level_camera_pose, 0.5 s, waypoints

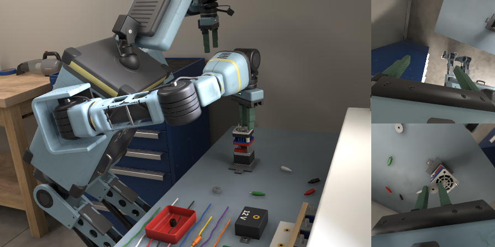R 160 444 1220, -1 100 0, -47 -1 88, 25. L 83 257 1657, 0 100 0, -33 0 -94, 110. Base. Camera 599, -3 33 94, 100 9 0
R540611555499600500453499588025 L521564664500600500467500406110 B500500500

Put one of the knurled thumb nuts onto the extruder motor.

R541613555500600500454500589019
